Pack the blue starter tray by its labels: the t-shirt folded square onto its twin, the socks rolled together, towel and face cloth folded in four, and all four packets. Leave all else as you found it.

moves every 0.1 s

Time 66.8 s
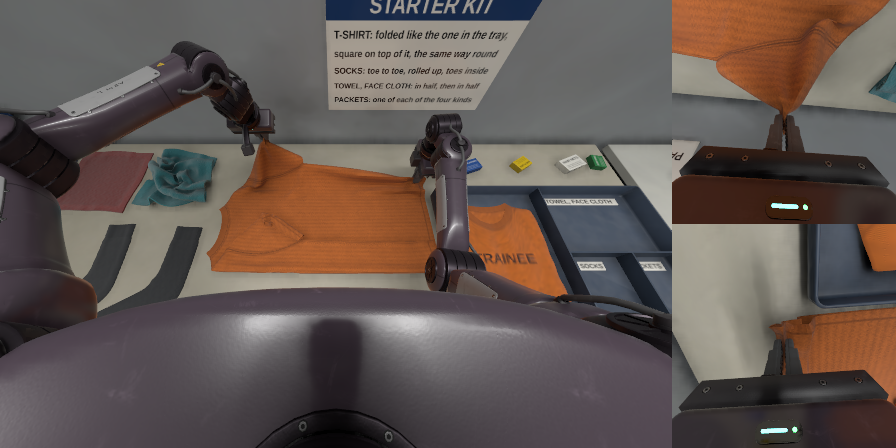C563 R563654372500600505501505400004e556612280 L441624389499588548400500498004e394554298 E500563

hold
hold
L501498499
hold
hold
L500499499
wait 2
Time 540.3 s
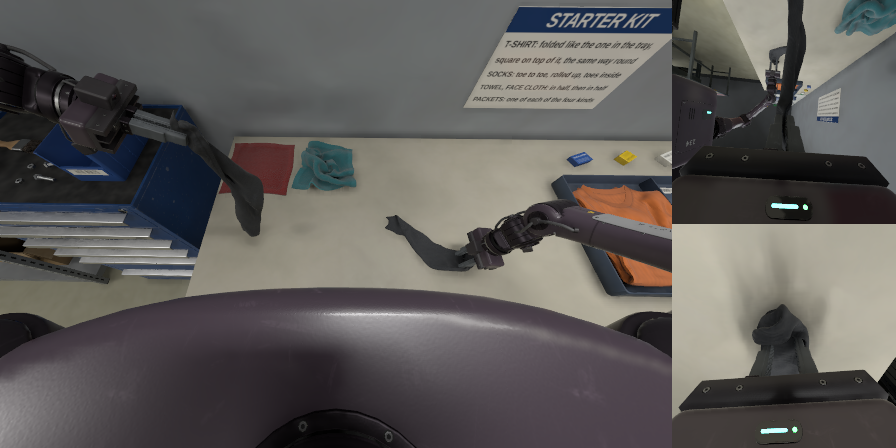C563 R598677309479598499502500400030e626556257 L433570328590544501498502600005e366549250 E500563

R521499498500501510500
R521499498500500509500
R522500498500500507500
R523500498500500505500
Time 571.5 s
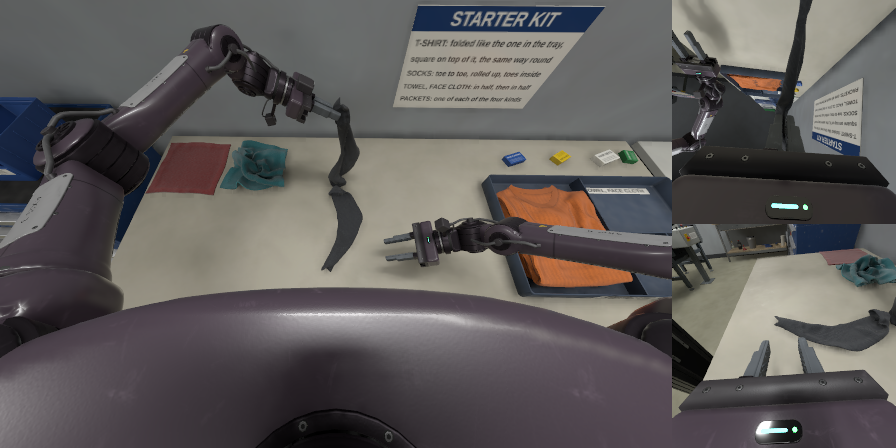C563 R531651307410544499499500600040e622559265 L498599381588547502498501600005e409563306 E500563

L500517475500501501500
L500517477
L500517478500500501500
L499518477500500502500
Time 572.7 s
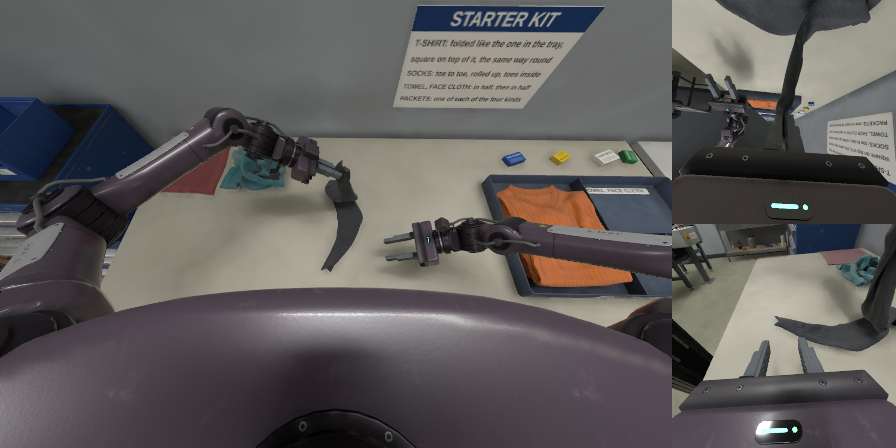C563 R531651307410544499499500600040e622559265 L499623352584554501498501600005e394579290 E500563

L499518479500500502500
L500518478500500502500
L499518479500500502500
L498519479500500502500
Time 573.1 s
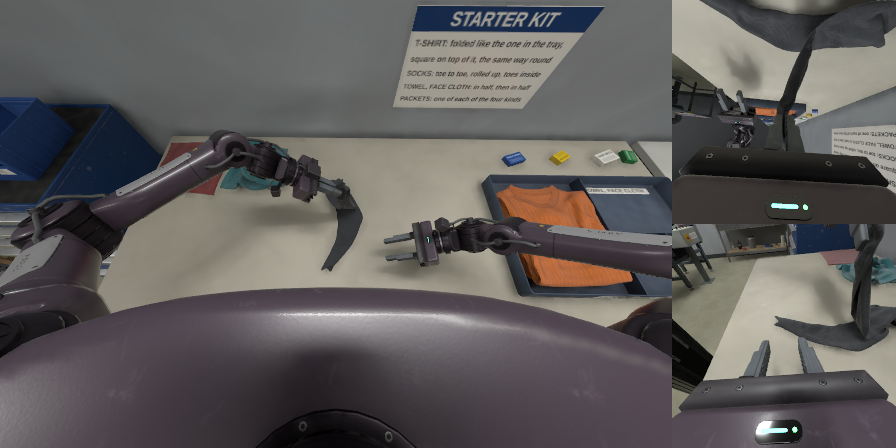C563 R531651307410544499499500600040e622559266 L498633343582557501498501600005e391582286 E500563

L497519479500500503500
L496518479500500503500
L494518479500500503500
L493519479500500504500
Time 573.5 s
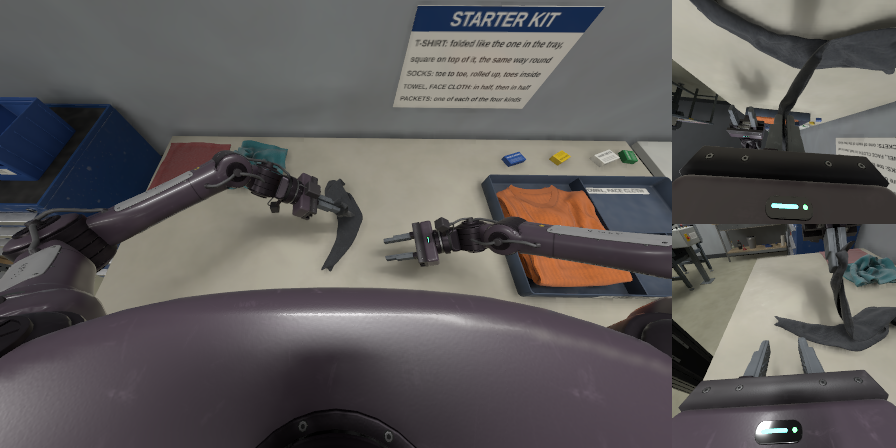C563 R531651307410544499499500600040e622559266 L497640335580560501498501600005e389584281 E500563

L492519480500500504500
L492519480500500503500
L492518481500500503500
L493514484
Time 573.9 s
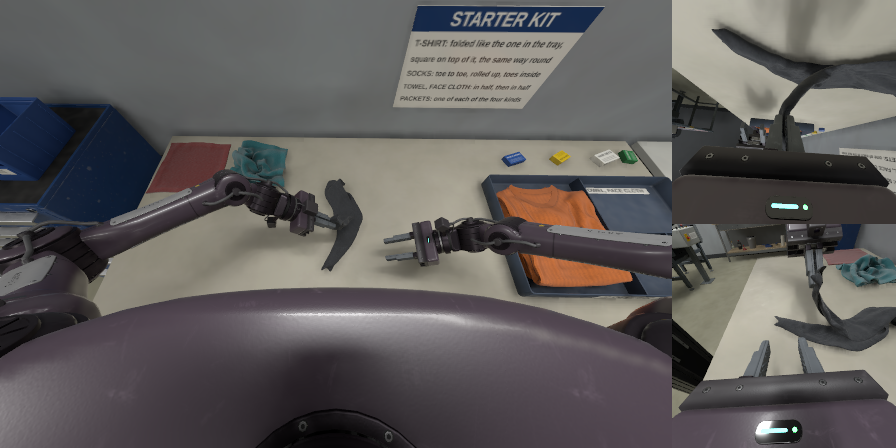C563 R531651308410544499499500600040e622559266 L494649326577564501498501600005e386585276 E500563

L494510488500501502500
L496505494
hold
L500500499
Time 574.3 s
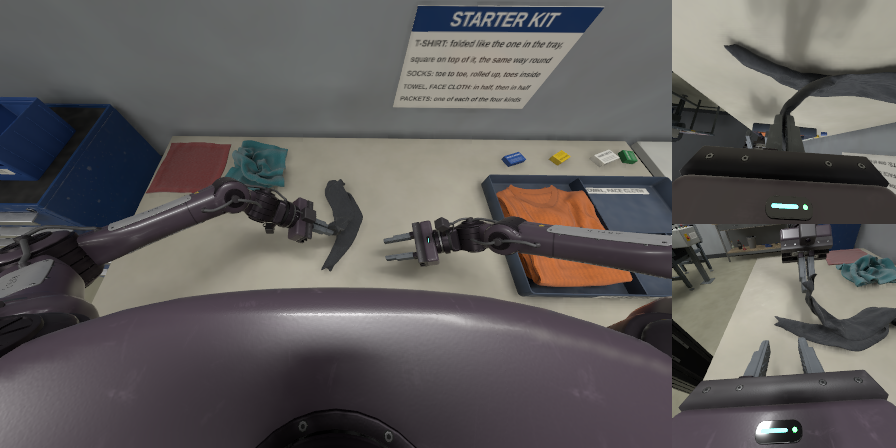C563 R531651308410544499499500600040e622559266 L492653323575566501498501600005e385586275 E500563

hold
hold
hold
L499499500
L499499501
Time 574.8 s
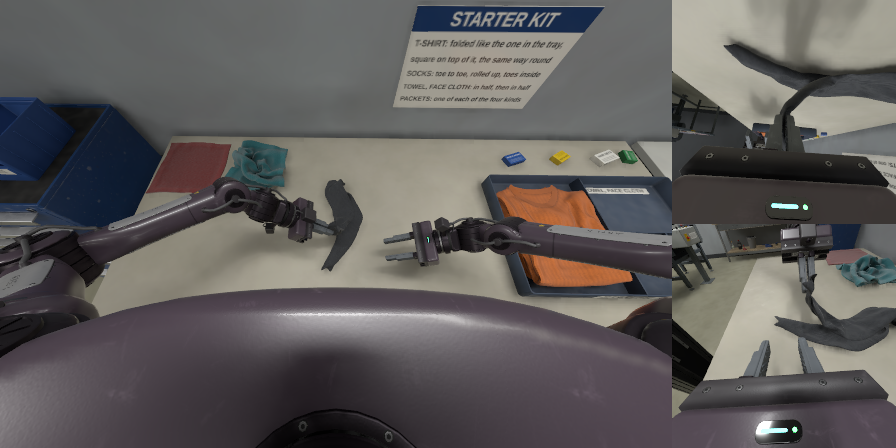C563 R531651308410544499499500600040e622559266 L493653323575566501498501600005e385586275 E500563

hold
hold
hold
L499503496503502500500
L499507492506505501500
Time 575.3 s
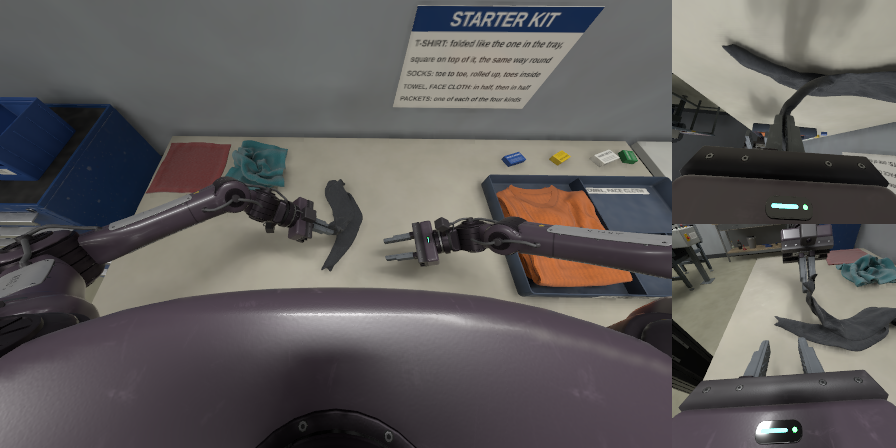C563 R531651308410544499499500600040e622559266 L493653323575566501500499600005e385586275 E500563

L499511487509508502500
L500513485511510503500
L500513485512511503500
L499513485513512503500
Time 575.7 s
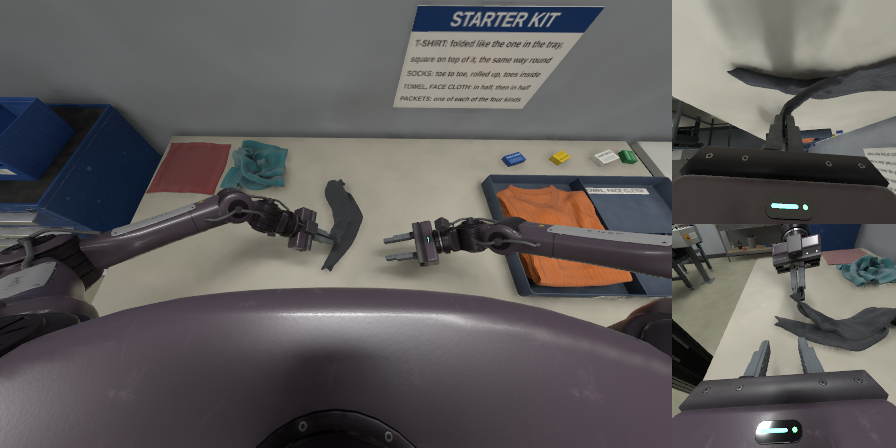C563 R531651308410544499499500600040e622559266 L493658318573569500512487598005e385586274 E500563

L498512486513512503500
L498512487512511503500
L498511488511511502500e500498502
L497510488511512502500
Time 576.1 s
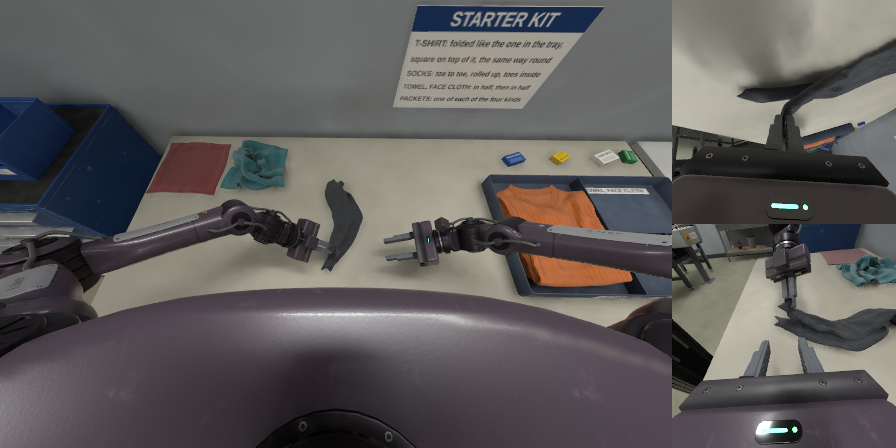C563 R531651308410544499499500600040e622559266 L492664312570572501530470591005e385586273 E500563

L496509489512513502500
L495510489512513502500
L494509489511512502500
L493508490511511502500
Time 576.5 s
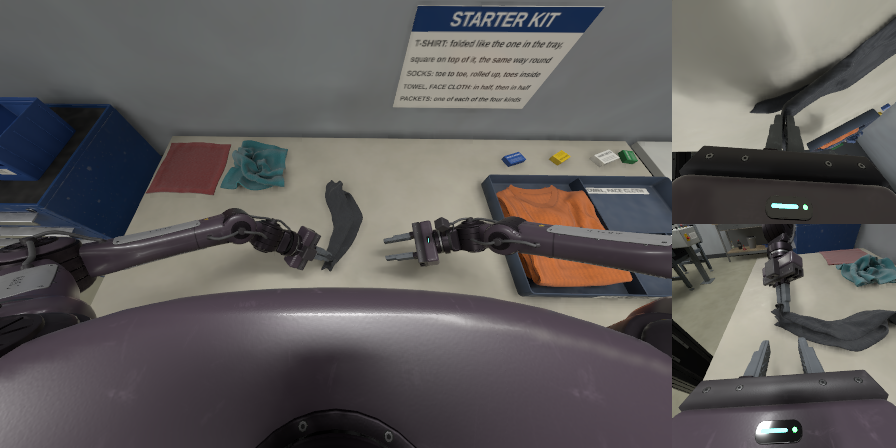C563 R531651308410544499499500600040e622559266 L490669307567574500549455575005e384586273 E500563

L494506492509509501500
L496504495506507501500
L498502497503504501500
hold
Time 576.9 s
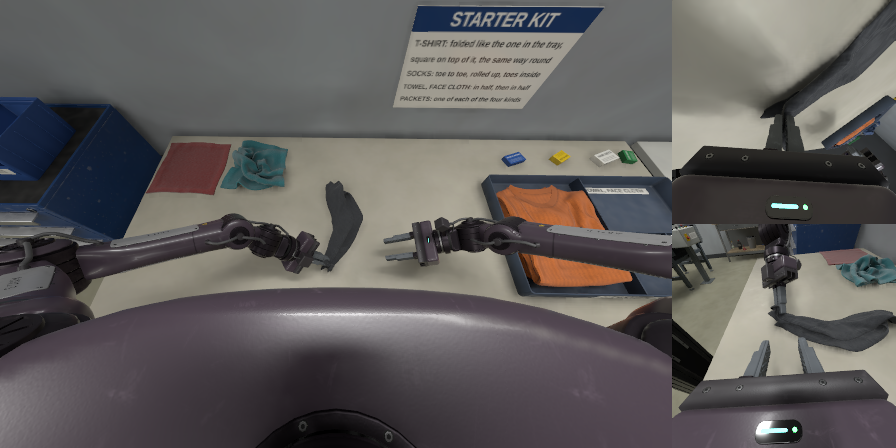C563 R531651308410544499499500600040e623559266 L489671305566575501557449564005e383585272 E500563

hold
hold
L503502500
L506504502501500500518
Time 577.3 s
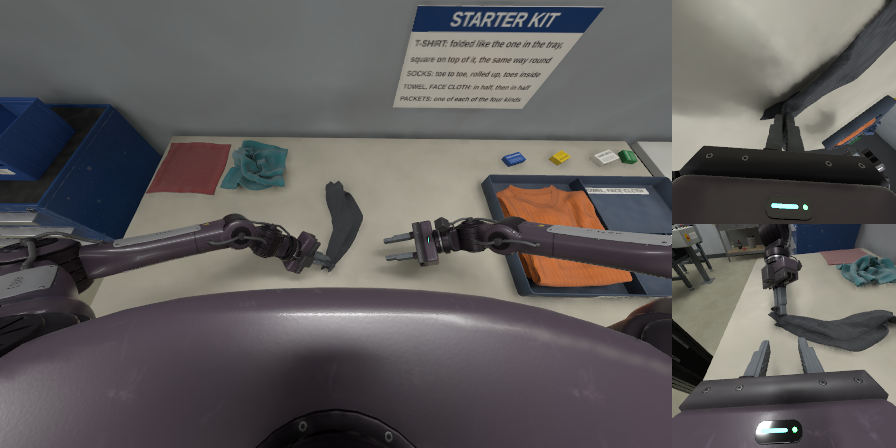C563 R531651308410544499499500600040e623559266 L490671306566575501558449564005e384586273 E500563

L503501501
L497496500500500500522
L489489500
L482483500500500500526
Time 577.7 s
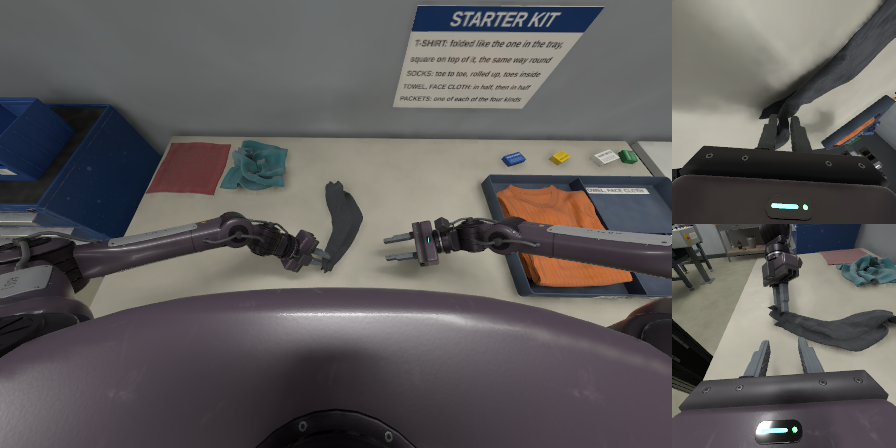C563 R531651308410544499499500600040e622559266 L487669306566575501558449564026e383585272 E500563

L480482500
L483483500499498499500
L489487500497493499500
L493491500495488500504
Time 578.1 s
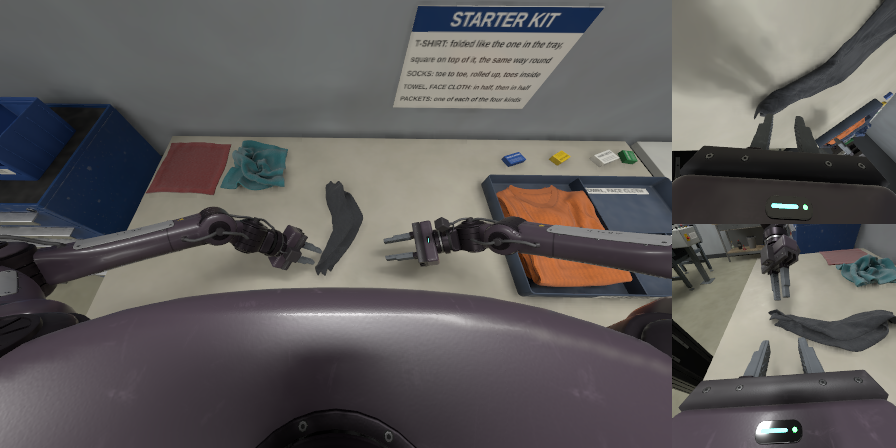C563 R531651308410544499499500600040e623559266 L481663306566575503554450568031e378579268 E500563

L496492500494485500500
L496493501494485500500
L496494500494485500500
L496493500495485499504
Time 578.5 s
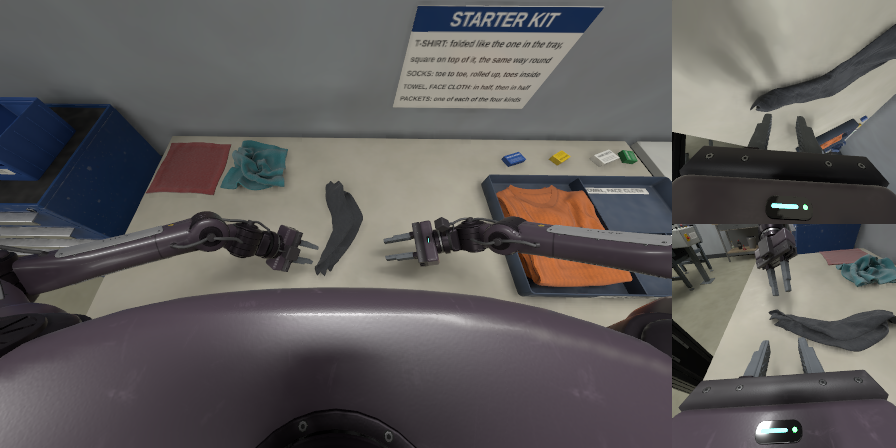C563 R531651308410544499499500600040e622559266 L479660307564576511537457582035e375577264 E500563

L497493500495485499500
L497494500494485500500
L497495500494486500500
L497495500494486500504
